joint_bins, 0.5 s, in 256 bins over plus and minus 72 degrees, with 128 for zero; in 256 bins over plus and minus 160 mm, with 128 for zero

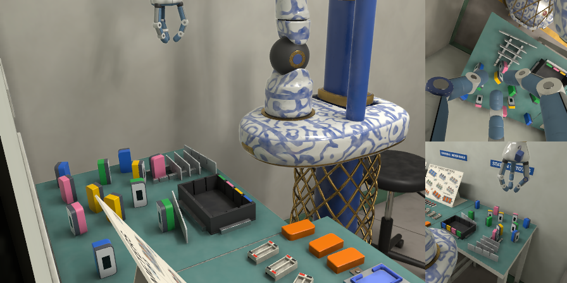R joints 13 -3 -21 104 -1 79 -123, 346 -194 383, 0 0 -100, 0 100 0, 21, tips 0 -19 147, 16 9 146, -16 9 146. Torso joints 561. Base. Camera 791 946 553, -41 -83 -38, -89 46 -4

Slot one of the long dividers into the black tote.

123 132 133 147 129 108 117 39 128 128 128 128 128 128 128 128 128 128 128 128 128
